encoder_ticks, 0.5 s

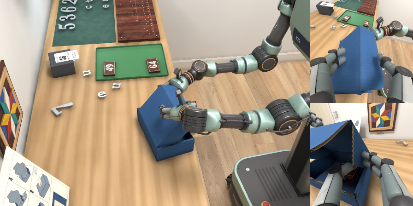R joints 9 -2 84 70 -30 22, 674 -112 928, 87 48 -11, 48 -87 -9, 1, tips 0 -9 145, 12 8 146, -12 10 146. L joints 49 -1 58 57 -97 21, 649 37 1017, 2 -83 -55, -99 -8 9, 75, tips 0 47 146, 12 -45 146, -12 -46 146. Torso joints 728. Base. Camera 934 955 1957, -16 -70 -69, -98 22 0
2154,2028,3005,2850,1702,2300,1,0,-9,145,12,8,146,-12,10,146,2602,2042,2703,2696,939,2282,75,0,47,146,12,-45,146,-12,-46,146,728,0,0,2048

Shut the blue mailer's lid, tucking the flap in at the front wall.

2155,2028,3002,2852,1702,2297,0,0,-3,143,12,3,145,-12,7,145,2603,2043,2696,2697,943,2279,76,0,47,145,12,-46,146,-12,-46,146,728,0,0,2048
